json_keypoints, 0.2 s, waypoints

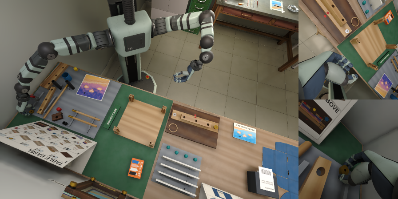R 271 -803 22, -1 1 -100, 57 -82 -1, 20, tips 13 22 104, 20 55 105, 6 53 105, -8 34 53. L 474 139 244, -32 -91 -28, -39 -14 91, 20, tips 12 -23 105, 18 -55 105, 3 -55 105, -10 -56 102. Base. Camera 855 -200 962, -38 18 -91, 36 93 3
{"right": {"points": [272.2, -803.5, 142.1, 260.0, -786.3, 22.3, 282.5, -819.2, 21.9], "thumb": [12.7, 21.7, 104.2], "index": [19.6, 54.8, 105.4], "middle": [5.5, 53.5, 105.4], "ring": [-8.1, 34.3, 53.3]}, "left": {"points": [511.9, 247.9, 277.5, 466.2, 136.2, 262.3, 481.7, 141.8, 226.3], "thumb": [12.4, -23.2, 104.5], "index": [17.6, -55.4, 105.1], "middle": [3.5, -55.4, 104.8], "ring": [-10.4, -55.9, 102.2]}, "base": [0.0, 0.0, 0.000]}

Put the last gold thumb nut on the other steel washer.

{"right": {"points": [272.3, -803.9, 147.8, 264.3, -792.9, 27.9, 278.3, -813.3, 27.7], "thumb": [13.7, 32.2, 101.7], "index": [19.1, 49.2, 103.9], "middle": [4.5, 47.4, 103.5], "ring": [-8.1, 34.3, 51.3]}, "left": {"points": [511.9, 247.9, 277.6, 466.3, 136.3, 262.2, 481.6, 141.8, 226.6], "thumb": [12.3, -23.2, 104.5], "index": [17.6, -55.6, 105.1], "middle": [3.5, -54.7, 104.9], "ring": [-10.5, -55.7, 102.2]}, "base": [0.1, 0.2, 0.000]}
